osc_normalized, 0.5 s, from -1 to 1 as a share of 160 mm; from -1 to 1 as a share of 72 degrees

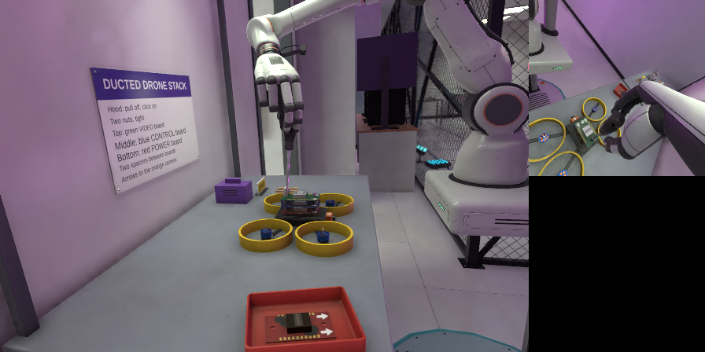R 561 60 1141, 1 1 -100, -45 89 0, 55, tips 21 29 177, 34 105 178, 9 104 178, -14 57 94, -30 55 85. Base. Camera 383 887 1215, 28 -93 -25, -96 -27 -8

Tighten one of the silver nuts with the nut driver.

[-0.038, -0.035, 0.001, 0.000, 0.000, 0.000, 0.24, -0.001, 0.018, 0.000, 0.000, -0.014, 0.004, 0.000, -0.012, 0.000, 0.000, 0.000, 0.000, 0.000, 0.000, 0.000, 0.000, 0.000, 0.000]
